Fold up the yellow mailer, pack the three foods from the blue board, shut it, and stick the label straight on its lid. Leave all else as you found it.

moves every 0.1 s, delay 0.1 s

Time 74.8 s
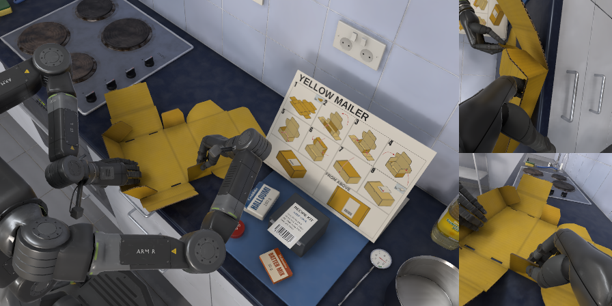C552 R484756445460590485451493587000t517539624i523551626m504550624r488548620l472549610e485725362 L421764436486586548401493485096t515512623i521394624m504394625r487393622l472395602e384695481

R505499526500482500500 L511499511
R504499526500484499500 L511499512500499500500
R502499520500488499500 L508499509
R500499510500493499500 L504499505
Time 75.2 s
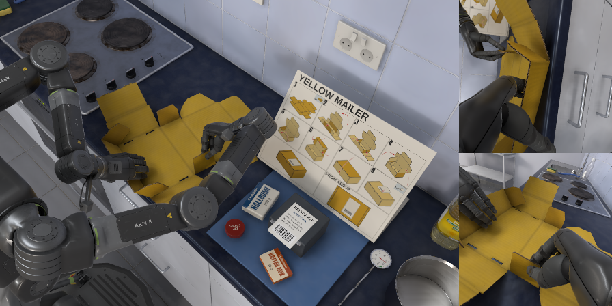C552 R486756455465590476432493573000t516539624i519551626m505549624r488547620l472549610e480718385 L426764440486586548402493484096t515512623i521394624m504394625r487393622l472395602e382695483

hold
hold
R499499499
Rt501526488m500496498
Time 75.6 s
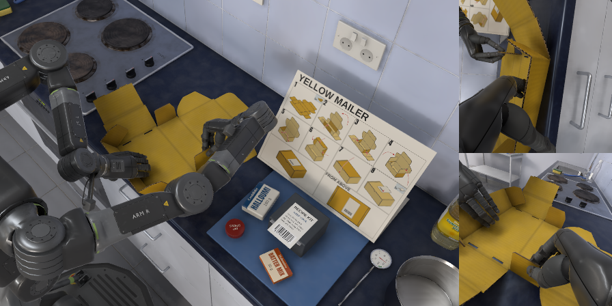C552 R486755456466591475429493570000t516539624i519551626m505550624r488547620l472549610e477714392 L427764441486586548402493484096t515512623i521394624m504394625r487393622l472395602e382694484

hold
hold
hold
R499499500500496500500
